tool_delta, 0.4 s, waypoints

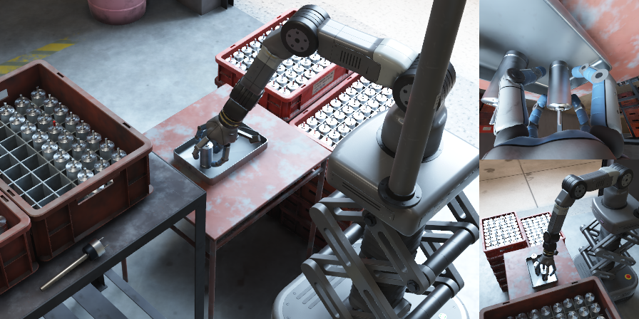R -24 1439 1502, -41 91 2, -70 -30 -65, 56, tips 0 -35 123, 34 0 123, 0 34 123, -35 0 123. Camera 2047, 3 70 72, 100 -4 0

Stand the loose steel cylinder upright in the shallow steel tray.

R490512461500500500515t500491500i510500500m500510500r490500500
